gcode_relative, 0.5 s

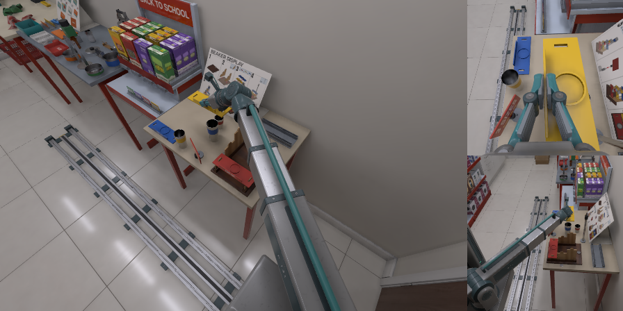R 472 764 1057, -2 82 -58, 100 3 0, 3. Base. Camera 11 216 1638, 45 37 -81, 64 -77 0

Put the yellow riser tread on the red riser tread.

G91 G1 X-19.9 Y-106.6 Z43.1 A0.0 B0.0 C0.0 S0.0
